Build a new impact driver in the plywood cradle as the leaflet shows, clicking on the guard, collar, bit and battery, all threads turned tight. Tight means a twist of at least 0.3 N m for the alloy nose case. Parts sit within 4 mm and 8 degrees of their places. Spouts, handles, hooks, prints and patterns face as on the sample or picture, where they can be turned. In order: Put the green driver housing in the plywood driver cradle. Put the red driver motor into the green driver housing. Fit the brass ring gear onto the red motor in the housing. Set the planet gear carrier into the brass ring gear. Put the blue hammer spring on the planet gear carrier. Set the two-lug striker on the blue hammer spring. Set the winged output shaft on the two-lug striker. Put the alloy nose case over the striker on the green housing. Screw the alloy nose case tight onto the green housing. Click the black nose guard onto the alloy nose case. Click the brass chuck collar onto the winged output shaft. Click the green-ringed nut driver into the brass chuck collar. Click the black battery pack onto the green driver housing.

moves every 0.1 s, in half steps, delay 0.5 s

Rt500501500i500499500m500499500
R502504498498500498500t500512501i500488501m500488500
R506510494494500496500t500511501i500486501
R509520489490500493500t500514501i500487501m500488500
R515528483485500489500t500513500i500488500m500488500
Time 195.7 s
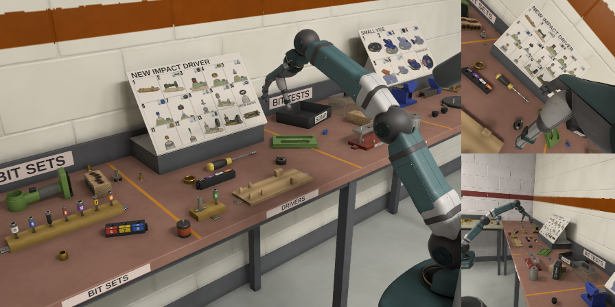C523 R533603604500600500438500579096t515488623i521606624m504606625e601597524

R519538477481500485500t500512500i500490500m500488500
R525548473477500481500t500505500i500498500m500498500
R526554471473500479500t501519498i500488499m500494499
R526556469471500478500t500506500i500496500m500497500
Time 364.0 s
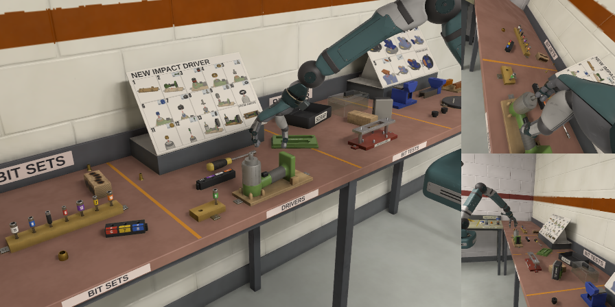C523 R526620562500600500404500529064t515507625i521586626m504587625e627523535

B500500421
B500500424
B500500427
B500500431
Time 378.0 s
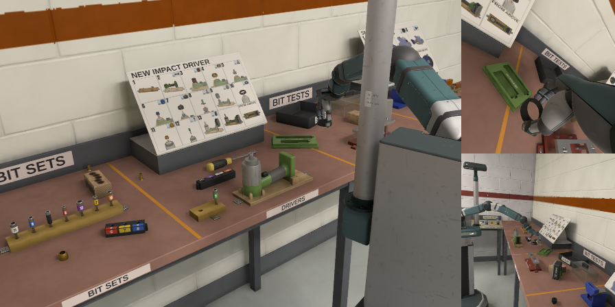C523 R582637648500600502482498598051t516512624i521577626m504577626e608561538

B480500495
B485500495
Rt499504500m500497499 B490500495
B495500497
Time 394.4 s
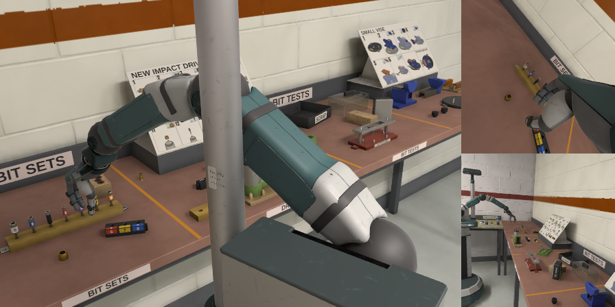C523 R404631490499600501421499561034t515522624i521572626m504571625e492546426

R496538498500500500500
R500524500
R500512500
hold
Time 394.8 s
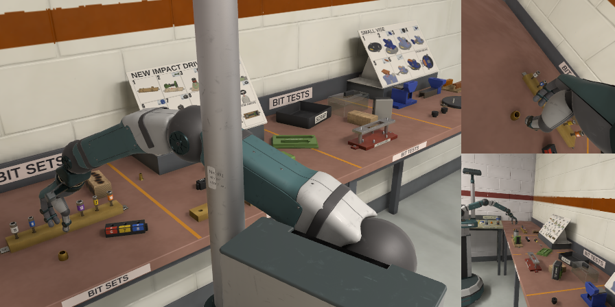C523 R385643488498600502417497556034t515522624i521572626m504571625e482563428

hold
hold
hold
R502510500
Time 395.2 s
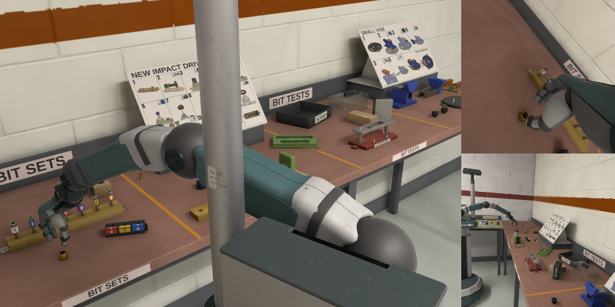C523 R384652488498600501417497555034t515522624i521572626m504571625e480570428

R504520500
R504530500
R502536500
R502536500
R502528500t500504500i500493499m500496500
R502520500
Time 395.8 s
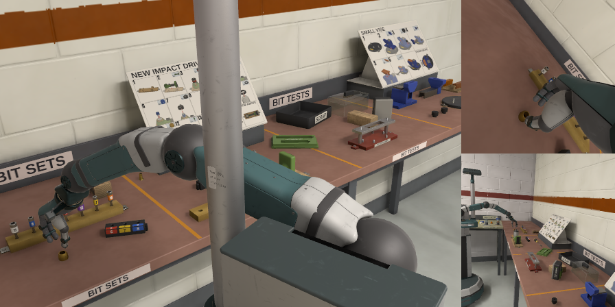C523 R384653488498600501417497555034t515522624i521572626m504571625e480570429

R500512500i500494500m500496501
Rt500503500i500496500m500496500
Ri500496500m500495500
Rt500503501i500495500m500495500
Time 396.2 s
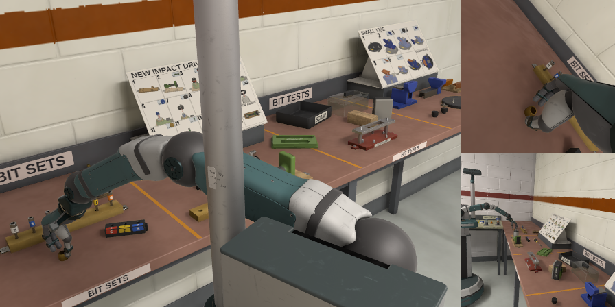C523 R384660488498600501417497555034t515522624i521572626m504571625e479574429

Rt500503500i500495500m500495500
Rt500504500i500495500m500495500
Rt500499500i500500499m500495500
Rt500504499i500497499m500499499
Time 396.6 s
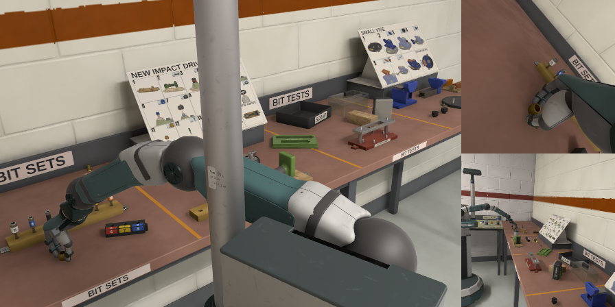C523 R384664488498600502417497555024t515526624i521565625m504567625e479576430

Rt500509498i499495499
Rt500508498i499496499
hold
Rm500497499
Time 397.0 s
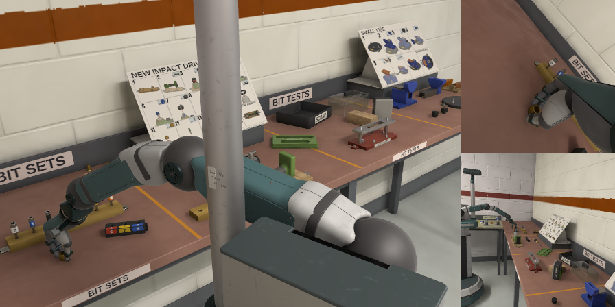C523 R384663488498600502417497555018t515528625i521560626m504561626e479576429

R500496500i500495499
R500492500
R500486500t501507499
R500480500
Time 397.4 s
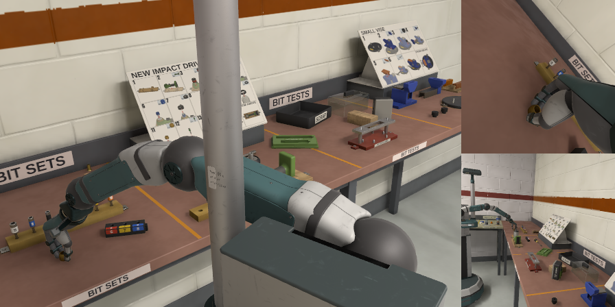C523 R384663488498600502417497555017t515529624i521560626m504561625e479576429

R500468500
R500454500t501508498i500495498
R502438500
R502428500
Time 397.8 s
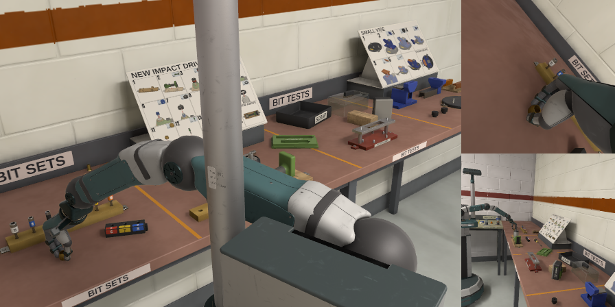C523 R384663488498600502417497555017t515529624i521560626m504561625e479576429

R500430500
R500438498
R500452498t501508498
R500466500
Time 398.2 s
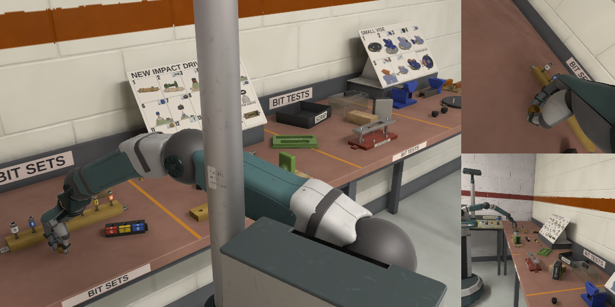C523 R384656488498600502417497555017t515529625i521560626m504561625e480572429

R500482500i499494498
hold
hold
hold
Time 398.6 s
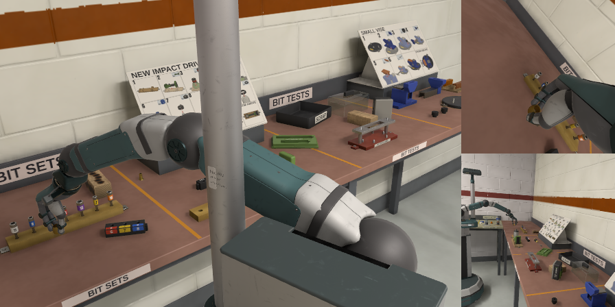C523 R384641488498600502417497555017t515529624i522560625m504561625e482564427

B503500498
B513500494
B526500488
B539499482
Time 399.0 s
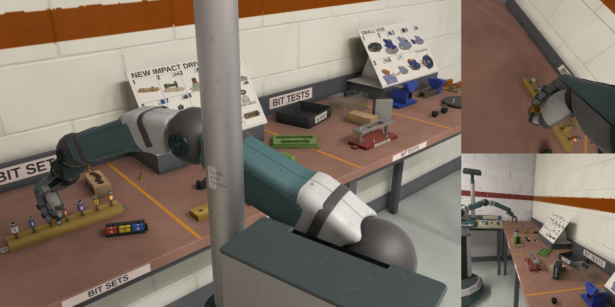C523 R384637488498600502417497555017t515529624i521560625m504561625e482562427

B549499477
R504498502 B556499475
B560499473
B560498472
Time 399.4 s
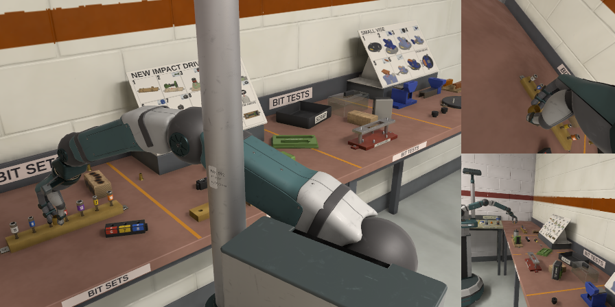C523 R386637490498600502417497556017t515529624i521560625m504561625e484562429

B557498473
B552499477
B543499482
R496500496 B531499486
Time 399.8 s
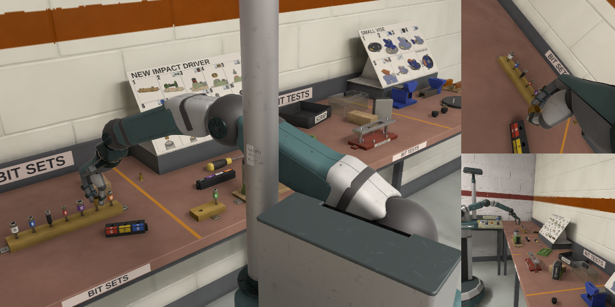C523 R407637516498600502421497561017t515529624i521560625m504561625e501562448

R498500498 B518500492
hold
hold
hold
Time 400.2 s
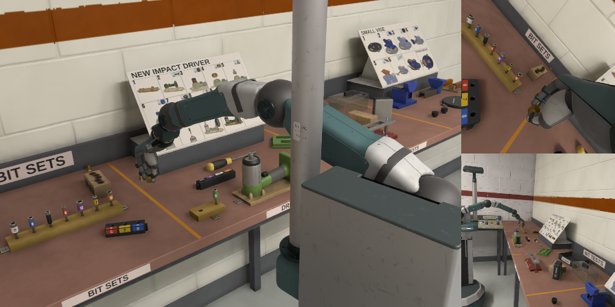C523 R437637545498600502426497568017t515529624i521560625m504561625e524562470

hold
hold
hold
hold
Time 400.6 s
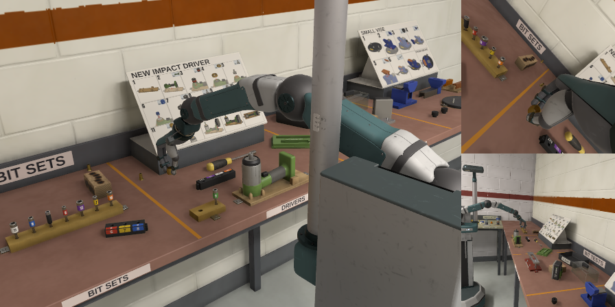C523 R447637555498600502428497570017t515529624i521560625m504561625e533562477

R514494501500502500500
R530488504500504500500
R544482506500506500500
R558476507500508500500
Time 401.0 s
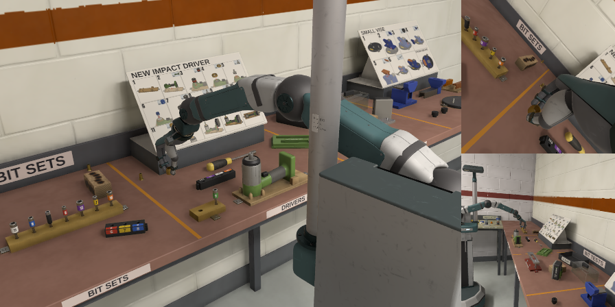C523 R447637555498600502428497569017t515529624i521560625m504561625e533562477

R575470510500510500500
R587466511498512500500
R595464511498514500500
R595464513498514500500
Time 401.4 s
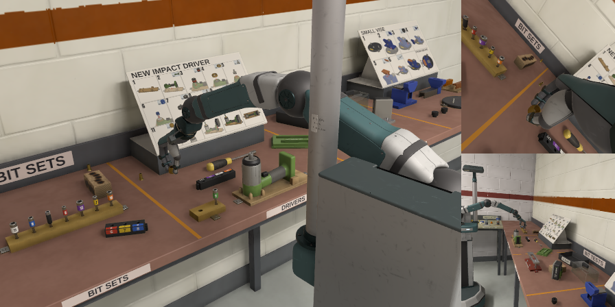C523 R450636555498600502429497571017t515529624i521560625m504561625e535559476

R595464513498514498500
R597464513500514498500
R597466513500514500500
R595466513498516500500
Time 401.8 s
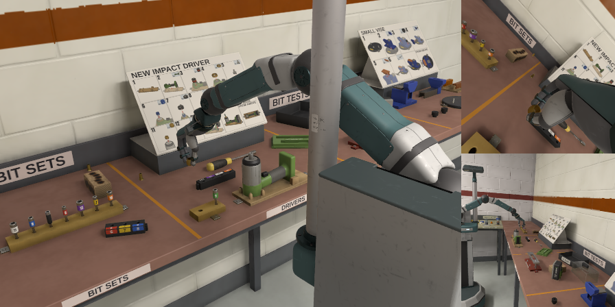C523 R465630557498600502435497576017t515529624i521560625m504561625e543547475

R589474513498514498500
R581486512500512498500
R561508509500510500500t500509498
R540524506500508500500
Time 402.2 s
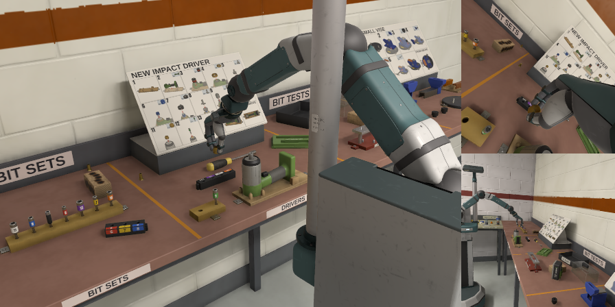C523 R486622560497600501443497582017t515529624i521560625m504561625e554535471

R520526505
R506520504
R502510500
hold
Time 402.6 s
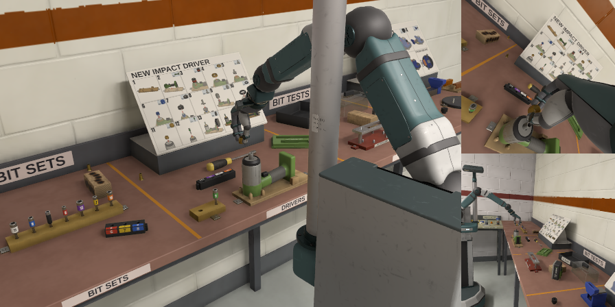C523 R505616562497600501452498588017t515529624i521560625m504561625e563528468

hold
R498506500
R494514500
R494516500
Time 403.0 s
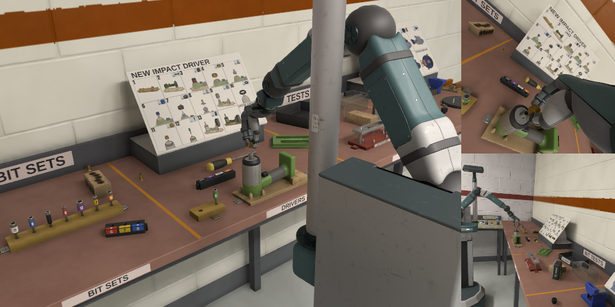C523 R510621563497600501455498589016t515529624i521560625m504561625e565528469

R496512498500498500500
R498512498
R500512500
R500514500
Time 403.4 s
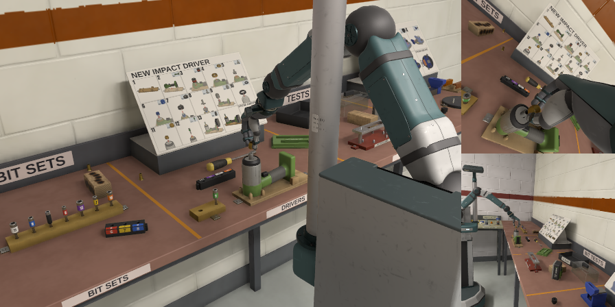C523 R510622563497600501455498589016t515529624i521560625m504561625e564529469

R500516500
R500516500
R500514500
R502510500
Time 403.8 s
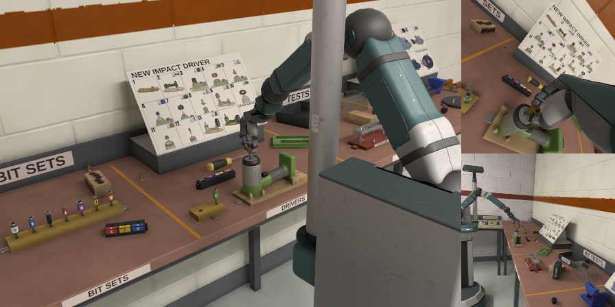C523 R509625563498600501454498589016t515529624i521560625m504561625e563530470

R502506498
hold
R500500500
hold
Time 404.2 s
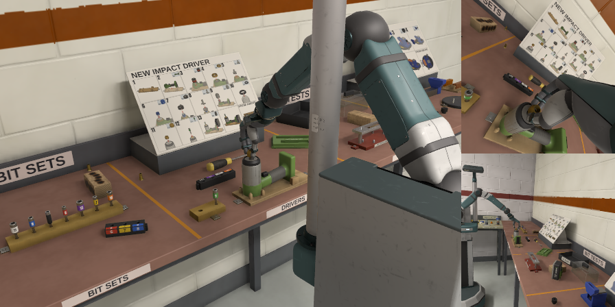C523 R509629563497600501454498589016t515529624i521560625m504561625e563531472

hold
Rt501507499i500496499
Rt500502500i500499500m500499500
Rt500499500i500501500m500501500
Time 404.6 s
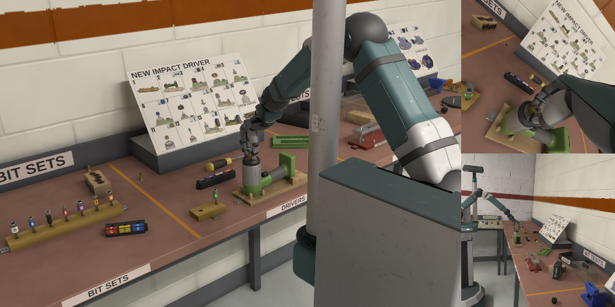C523 R509630563498600501454498589016t515529624i521560625m504561625e562532472

R500500500t500497500i500503500m500503500
Rt500495500i500505500m500505500
Rt500493500i500510500m500508500
Rt501492500i500507500
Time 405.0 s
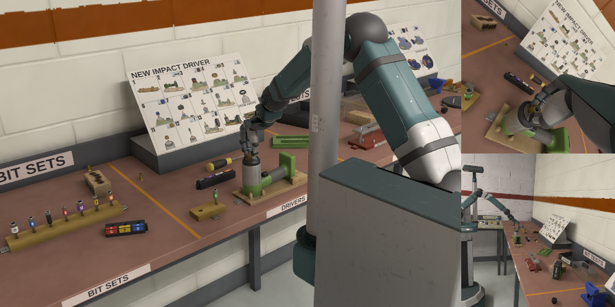C523 R509630563498600501454498589017t515529625i521560625m504561625e562532472

Rt501492500
Rm500501500
Rt501494500
hold
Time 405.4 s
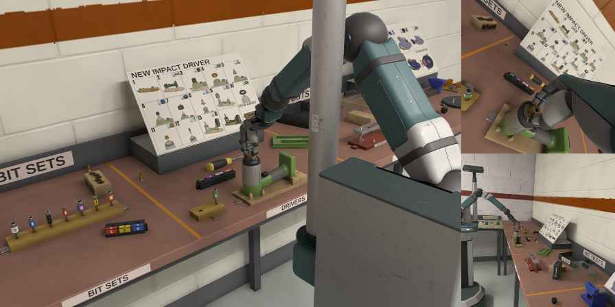C523 R509630563497600501454498589023t515527624i521564626m504565625e562532472

R500496498
R500490498502500500500
R502482498504498500500t501503501
R502478498504496500500t500505500i500496500m500496500
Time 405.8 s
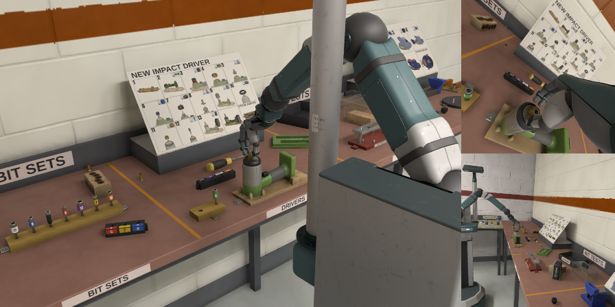C523 R509630563497600501454498589033t514522624i521570626m504570625e562532472

R502482498t500506500
R502490498t499506500
hold
R500498500t500501500i500498500m500499500
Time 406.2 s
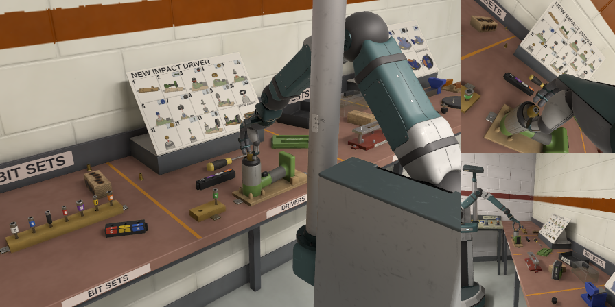C523 R509629563497600502454497589037t515518624i521570626m504570625e563531472

Rt501508498i500492498m500496499
Rt500510500i500494500m500495500
Ri500495500m500495500
Rt500502501i500497501m500496501
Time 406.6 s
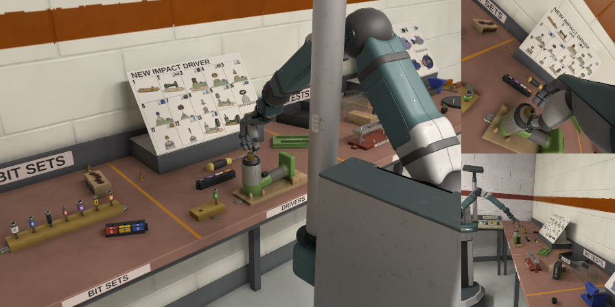C523 R509626562498600504453496588026t515525624i521566626m504566625e564530470

Rt500502499i500497499m500498499
Rt501515495i499489497m500494498
Rt500501500i500499500m500499500
R502504500t501506498i500496499m500497499
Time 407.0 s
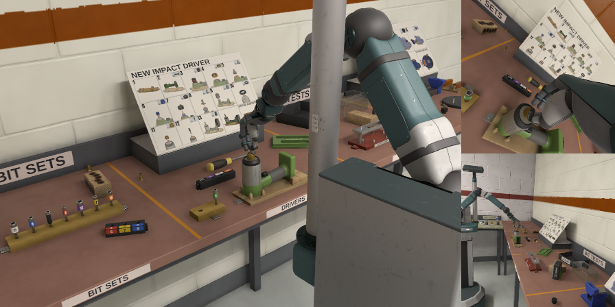C523 R509626562498600504453496588014t515533624i521560625m504562625e564530470

R502508500t501505498i500497498m500498499
R500512500t500496502i500503501m500500501
R500514500t499494502
R500520500t500496501i500502501m500502501
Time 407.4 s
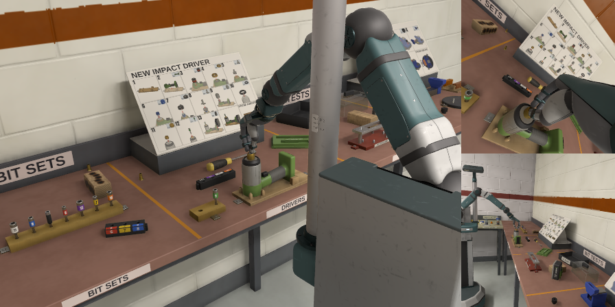C523 R509626562498600504453496588000t516541622i521553624m504557624e564530470

R500526500t500501500i500499500m501500500
R502532500t500501500
R502538500t500500501
R500544500t500499501i500500499m499500500
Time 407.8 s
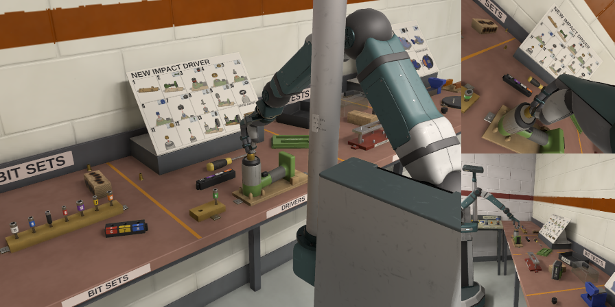C523 R509627562498600504453495588000t516542623i521554624m504556624e563530470

R500548500t500498501i500501500
R500548502494498496500t500497501m499501500
Rt500497501i500499500
R502548502498500498500t500500501i500498500m500500501
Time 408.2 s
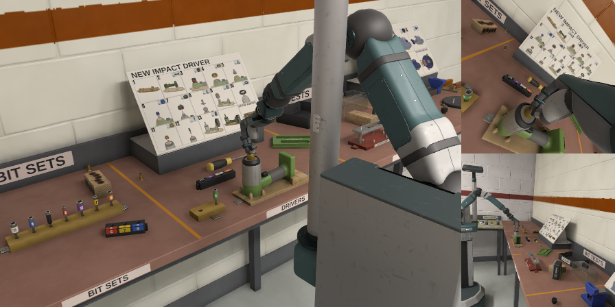C523 R509627562497600505453494588000t516542622i521554625m505556624e563530471

R504548498502500502500t501502500i500497499m500499500
R502548500500500500500t501504500i500496499
R500546502494500496500t501503500i500496499
R500536504t500500501i500498499m501500500
